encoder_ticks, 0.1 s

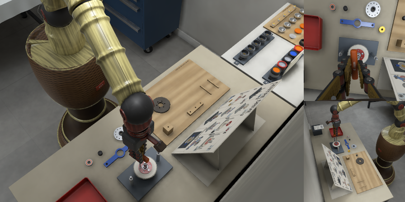R joints 21 26 23 70 0 61 159, 667 -245 205, 0 -1 -100, -1 100 -1, 15. Torso joints 248. Base. Camera 908 -507 1039, -34 45 -83, 79 61 1
2286,2343,2305,2847,2043,2740,3852,15,248,0,0,2048

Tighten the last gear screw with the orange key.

2286,2346,2304,2845,2043,2740,3861,0,248,0,0,2048
